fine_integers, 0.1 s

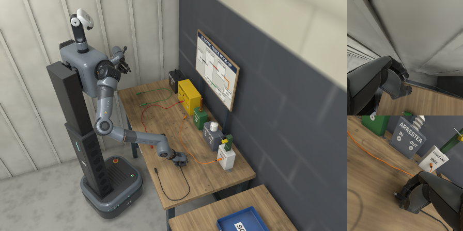R 163 -652 876, 1 3 -100, 86 -51 -1, 16, tips 17 30 123, 25 64 125, 6 62 124, -13 40 67. L 499 229 1011, 41 -44 -80, 18 -82 54, 23, tips 17 -27 124, 25 -67 125, 6 -67 125, -13 -40 67. Base. Camera -620 -1347 2246, 53 51 -68, 68 -73 -1
16307,-65220,87615,-27163,-15410,-282,1577,1683,3045,12337,2500,6352,12485,560,6190,12442,-1309,4007,6650,49884,22853,101149,25357,3943,4831,2310,1681,-2709,12353,2530,-6664,12462,560,-6675,12451,-1309,-4006,6654,0,0,0

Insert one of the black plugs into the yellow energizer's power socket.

16128,-65129,87308,-27141,-15392,-286,739,1683,3445,12337,2400,5752,12485,560,5690,12442,-1318,4020,6618,49804,22775,101151,25363,3942,4832,2329,1628,-2657,12379,2539,-6658,12464,560,-6661,12446,-1315,-4005,6664,-3,0,1
